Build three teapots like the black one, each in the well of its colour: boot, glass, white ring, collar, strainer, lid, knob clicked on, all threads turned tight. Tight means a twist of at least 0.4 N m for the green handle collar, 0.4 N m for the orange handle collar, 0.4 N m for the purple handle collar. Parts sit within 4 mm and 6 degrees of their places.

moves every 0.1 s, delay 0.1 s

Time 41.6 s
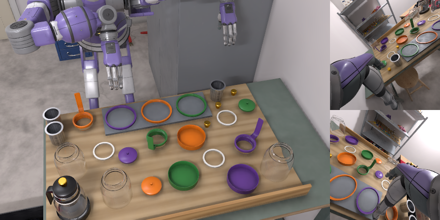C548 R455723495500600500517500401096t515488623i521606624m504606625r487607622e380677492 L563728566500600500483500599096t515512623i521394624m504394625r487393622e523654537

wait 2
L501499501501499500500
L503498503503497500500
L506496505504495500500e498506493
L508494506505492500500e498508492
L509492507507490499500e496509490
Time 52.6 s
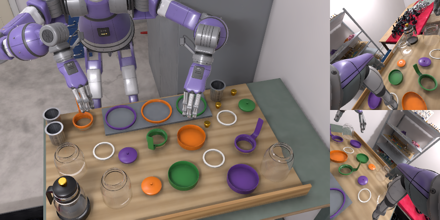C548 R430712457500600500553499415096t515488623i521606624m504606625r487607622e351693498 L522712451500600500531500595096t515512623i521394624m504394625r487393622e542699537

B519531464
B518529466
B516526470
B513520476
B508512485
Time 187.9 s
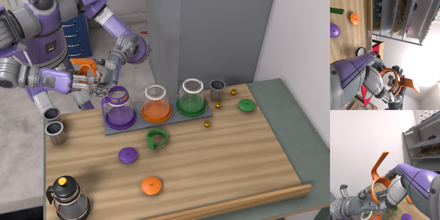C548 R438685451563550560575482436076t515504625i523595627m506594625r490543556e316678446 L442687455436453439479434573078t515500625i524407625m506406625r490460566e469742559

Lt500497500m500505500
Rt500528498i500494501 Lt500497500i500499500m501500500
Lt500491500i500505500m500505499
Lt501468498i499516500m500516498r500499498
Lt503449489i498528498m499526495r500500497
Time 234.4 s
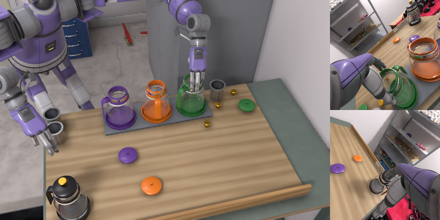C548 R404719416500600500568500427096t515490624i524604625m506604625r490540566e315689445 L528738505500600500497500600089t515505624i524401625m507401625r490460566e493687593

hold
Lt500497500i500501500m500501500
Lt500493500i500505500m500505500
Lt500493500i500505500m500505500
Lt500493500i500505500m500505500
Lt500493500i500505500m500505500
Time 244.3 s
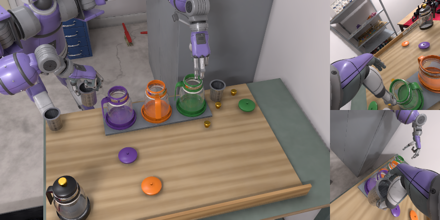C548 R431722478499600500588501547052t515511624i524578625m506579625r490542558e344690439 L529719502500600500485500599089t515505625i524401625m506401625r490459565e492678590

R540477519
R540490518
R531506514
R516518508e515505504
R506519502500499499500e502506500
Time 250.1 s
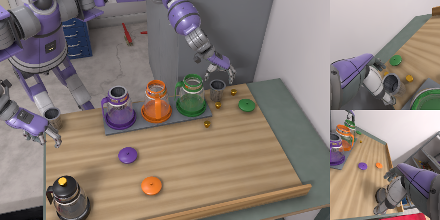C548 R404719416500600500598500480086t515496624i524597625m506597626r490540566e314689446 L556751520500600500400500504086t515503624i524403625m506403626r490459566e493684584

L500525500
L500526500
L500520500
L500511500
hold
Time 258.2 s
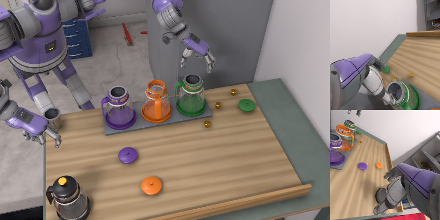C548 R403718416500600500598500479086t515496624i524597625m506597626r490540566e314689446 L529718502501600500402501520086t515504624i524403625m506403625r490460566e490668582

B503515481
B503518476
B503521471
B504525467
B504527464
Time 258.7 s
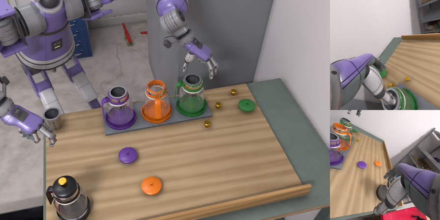C548 R399719418500600500596500471086t515496624i524597625m506597626r490540566e312689456 L531718494501600500404501528086t515504624i524403625m506403625r490460566e498668576

B505529461
B506532457
B506534454
B506535452
B507537450
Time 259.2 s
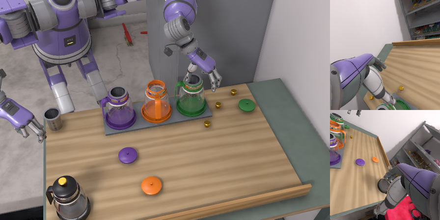C548 R390718424500600500590500457086t515496624i524597625m506597626r490540566e310689474 L533718478500600500409500542086t515504624i524403625m506403625r490460566e513668565

L500500500 B507538450
B507538448
B507538448
B506537450
B506538450
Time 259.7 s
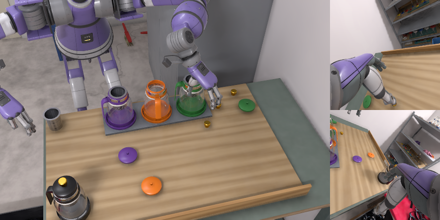C548 R382718432500600500581500442086t515496624i524597625m506597626r490540566e312690497 L532718460500600500418500558086t515504624i524403625m506403625r490460566e529668547

B507537451
B507534454
B506533454
B505530458
B505528462
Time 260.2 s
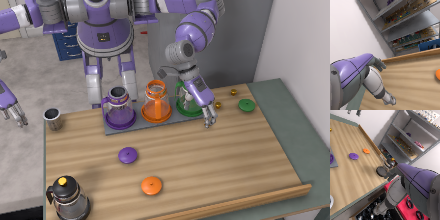C548 R375718441500600500569500428086t515496624i524597625m506597626r490540566e318690519 L527718442500600500430500572086t515504624i524403625m506403625r490460566e540668528

B504526465
B504524468
B503521473
B502517478
B502513483
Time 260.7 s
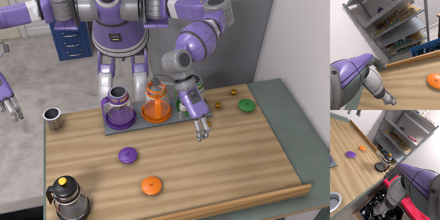C548 R370718450500600500558500418086t515496624i524597625m506597626r490540566e325689533 L521718428500600500442500581086t515504624i524403625m506403625r490460566e546668513

B502510487
B501506491
hold
hold
hold
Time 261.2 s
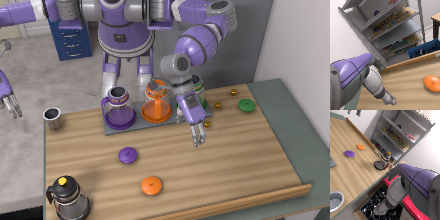C548 R369718453500600500554500416086t515496624i524597625m506597626r490540566e327689538 L519719424500600500445500584086t515504624i524403625m506403625r490460566e548668508

hold
hold
hold
hold
R505508508500496500500
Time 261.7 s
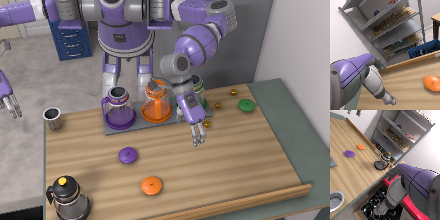C548 R369718453500600500554500416086t515496624i524597625m506597626r490540566e327689538 L519718424500600500445500584086t515504624i524403625m506403625r490460566e547668508

R511517517500492500500
R517526525500486500500
R521531531500481500500
R522534533500479500500
R522535533501478500500
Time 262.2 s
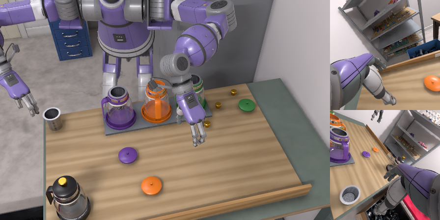C548 R376729463499600500570500428086t515496624i524597625m506597626r490540566e325692544 L519718424500600500445500584086t515504624i524403625m506403625r490460566e548668508

R522536532501479499500
R519535528500482499500
R513532520500487500500
R507525510501493500500
R503514504
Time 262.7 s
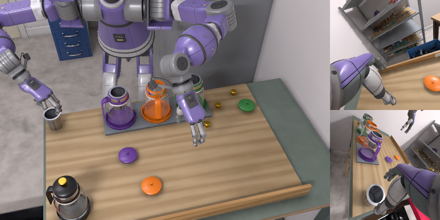C548 R387749479500600500591500458086t515496624i524597625m506597626r490540566e324696548 L519718424500600500445500584086t515504624i524403625m506403625r490460566e548668508

R501505501
hold
hold
R500513500499500500500
R500525500499499500500
R500526500
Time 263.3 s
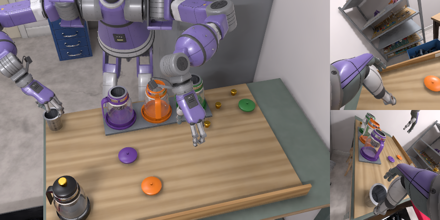C548 R387753479500600500591500459086t515496624i524597625m506597626r490540566e324697548 L519718424500600500445500584086t515504624i524403625m506403625r490460566e548668508

R500520500
R500511500
R499503500
hold
R500500500
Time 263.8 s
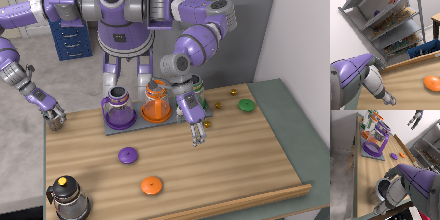C548 R387762479500600500591500459086t515496624i524597625m506597626r490540566e324700547 L519718424500600500445500584086t515504624i524403625m506403625r490460566e548668508

Rt500504500i500497500m500498500
Rt500506500i500495500m500495500
Rt499506500i500495500
Rt499506500i500495500m500495500
Rt500506500i500495500m500495500
Rt500505500i500495500m500495500
Rt500505500i500495500m500495500
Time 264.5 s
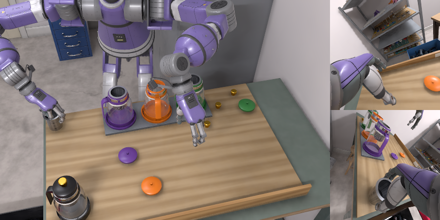C548 R387762479500600500591500459069t515505624i524589625m506590626r490540566e324700547 L519718424500600500445500584086t515504624i524403625m506403625r490460566e548668508

Rt500505500i500495500m500495500
Rt500505500i500495500m500495500
Rt500504500i500495500m500495500
Rt500504500i500495500m500495500
Rt500499500i500501500m500495500
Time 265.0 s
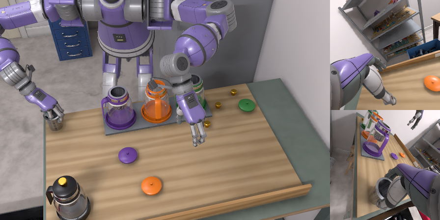C548 R387762479500600500591500459055t515512624i524582625m506582626r490540566e324700547 L519718424500600500445500584086t515504624i524403625m506403625r490460566e548668508

Rt500502500i500499500m500499500
Rt500508500i499497500m500498499r500500498
R500498500i499496500r500500497
R500489500t500508500m500496499r500500497
R501477500i500495499r500500497e499491501
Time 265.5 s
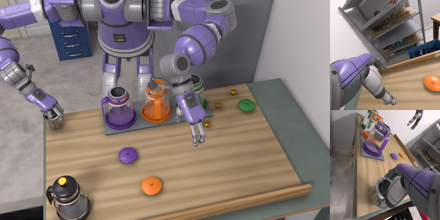C548 R387761479500600500591500459053t515513624i524581626m506581625r490540563e324700547 L518718424500600500445500584086t515504624i524403625m506403625r490460566e548668508

R504465501r500500497
R507455501i500496500r500500497
R513454502501499500500
R519452503r500501498
R526457504500498500500
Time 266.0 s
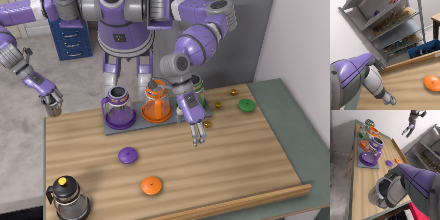C548 R390742480500600500592500460053t515513625i524581625m506580625r490540559e324695547 L518718424500600500445500584086t515504624i524403625m506403625r490460566e547668508

R533461505500497500500
R540467507500497500500t501507499r500501499e510491471
R543474507500497500500e513490468
R547479508500496499500e517491465
R549483508500496499500e521490463
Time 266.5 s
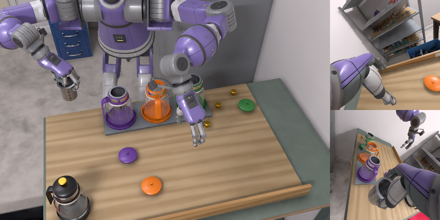C548 R409722483499600499593500464053t515513624i524581625m506580625r490542557e329691533 L519719424500600500445500584086t515504624i524403625m506403625r490460566e548668508

R550488507500496500500e525491461
R550491508500495500500e530490461
R550493508500495499500
R552495508500495499500
R551497508500495499500
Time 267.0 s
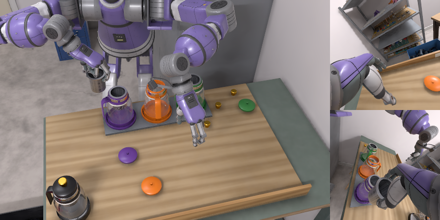C548 R439716488500600500596500473053t515513624i524581625m506580625r490542557e344685512 L518718424500600500445501584086t515504624i524403625m506403625r490460566e547668508

R551497508500495499500e543490470
R550497508500495500500e543488474
R551497509500496500500
R551497509500496499500
R551498509500496499500
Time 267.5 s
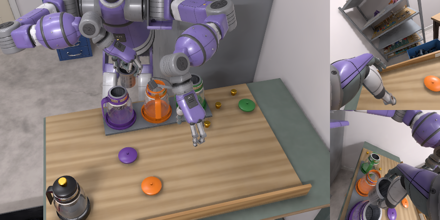C548 R468714492499600500598501482053t515513624i524581625m506580625r490542557e368680496 L518718424500600500445501584086t515504624i524403625m506403625r490460566e547668508

R548499508500497499500
R544502507499497499500e542494492
R531510505
R519514503500499500500
R507510500
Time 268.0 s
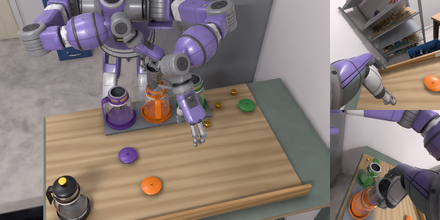C548 R490716496500600500599500487053t515513624i524581625m506580625r490542557e391678490 L519718424500600500445500584086t515504624i524403625m506403625r490460566e548668508

hold
R499500500499500499500
hold
hold
R500503500
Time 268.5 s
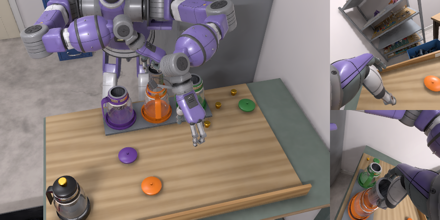C548 R491718496500600499599500487053t515513624i524581625m506580625r490542557e393679489 L518718424500600500445500584086t515504624i524403625m506403625r490460566e548668508

R499506501500500499500
R499507501
R499507500499500499500
R500512500
R500517501
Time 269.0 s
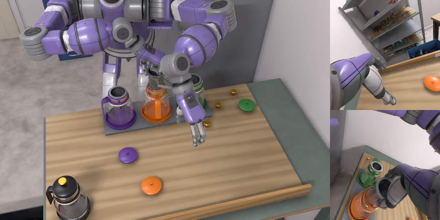C548 R491721496502600498599498487053t515513624i524581625m506580625r490542557e392681489 L519718424500600500445500584086t515504624i524403625m506403625r490460566e548668508

R500519501t499507500
R500519500
R500519500
R500518500
R500511500
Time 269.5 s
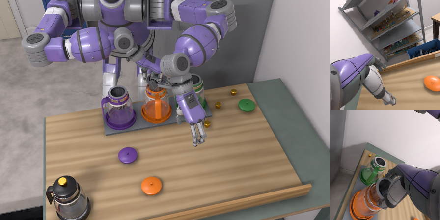C548 R491732496502600498599498487053t514513624i524581625m506580625r490542557e392687488 L519718424500600500445500584086t515504624i524403625m506403625r490460566e548668508

Re499499500
hold
hold
Rt501505500i499497500m500497500 Li500499500m500499500
Rt500502500i500499500m500499500
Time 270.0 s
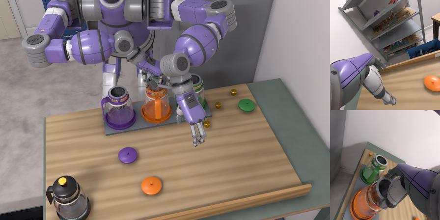C548 R491734496502600498599498487053t514513624i524581625m506580625r490542557e392688488 L519718424500600500445500584086t515504624i524403625m506403625r490460566e548668508

Rt500499500i500501500m500501500
Rt500499500i500501500
Rt500498500i500502500m500502500
Rt500498500i500503500m500503500
Rt500494500i500506500m500506500r500500501
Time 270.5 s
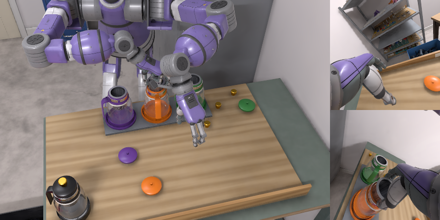C548 R491734496502600498599498487057t514511624i524583625m506582626r490542557e392688488 L519718424500600500445500584086t515504624i524402625m506402625r490460566e548668508

Rt500490500i500510500m500511500r500499505
Rt501488500i500512500m500512500r500499505
Ri500508500r500499505
Rr500499504
hold
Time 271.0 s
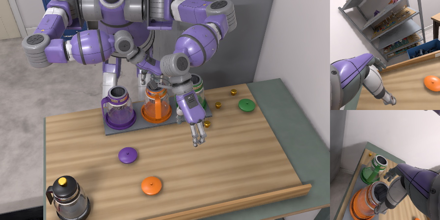C548 R491734496502600498599498487084t515497624i524597626m506596626r490541563e392688488 L519718424500600500445500584086t515504624i524402625m506402625r490460566e548668508

R500498500r500500502 L501501502500501500500
R499489499 L508504509500505500500
R495480498500501500500 L516509518500511500500
R481479494500504500500 L524514528500518500500
R466482488500506500500 L530517536500524500500
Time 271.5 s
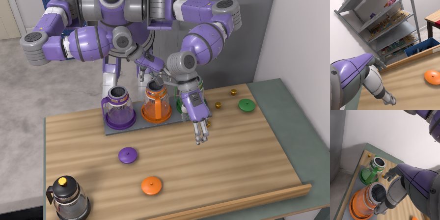C548 R490729496502600498599498487085t515497624i524597626m506597626r490540566e391686489 L522720428500600499452501588086t515504624i524402625m506402625r490460566e553670513

R457489484501507500500e459495510 L531517537500527501500
R452494482501509501500e454496514 L531517537501528501500e530526553
R450497482501510501500e452498518 L530517536501529500500
R452498482500510500500 L527516533500530500500
R451499482500510501500 L528518533501530500500
